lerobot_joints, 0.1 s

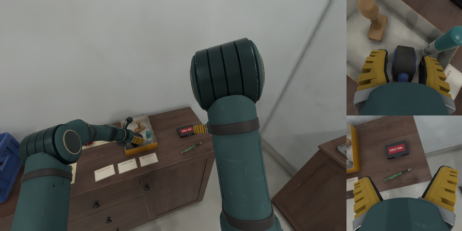R joints -33 38 -71 128 125 35 48, 532 -362 193, 70 -8 -71, -11 -99 0, 87. L joints -10 69 -8 72 55 26 78, 719 -37 49, 34 -58 -74, -86 -51 1, 56. Torso joints 109. Camera 90 -29 716, 72 -26 -65, -34 -94 0
{"right_j1.pos": -33.5, "right_j2.pos": 38.2, "right_j3.pos": -71.2, "right_j4.pos": 128.0, "right_j5.pos": 124.7, "right_j6.pos": 35.0, "right_j7.pos": 47.9, "right_grip.pos": 100, "left_j1.pos": -9.9, "left_j2.pos": 69.2, "left_j3.pos": -7.5, "left_j4.pos": 71.7, "left_j5.pos": 54.8, "left_j6.pos": 26.0, "left_j7.pos": 78.1, "left_grip.pos": 64, "t1.pos": 109.3}

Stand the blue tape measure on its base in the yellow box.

{"right_j1.pos": -33.4, "right_j2.pos": 38.3, "right_j3.pos": -71.2, "right_j4.pos": 128.0, "right_j5.pos": 124.9, "right_j6.pos": 35.1, "right_j7.pos": 47.9, "right_grip.pos": 100, "left_j1.pos": -11.5, "left_j2.pos": 64.4, "left_j3.pos": -9.6, "left_j4.pos": 75.7, "left_j5.pos": 56.2, "left_j6.pos": 27.4, "left_j7.pos": 77.9, "left_grip.pos": 63, "t1.pos": 109.9}
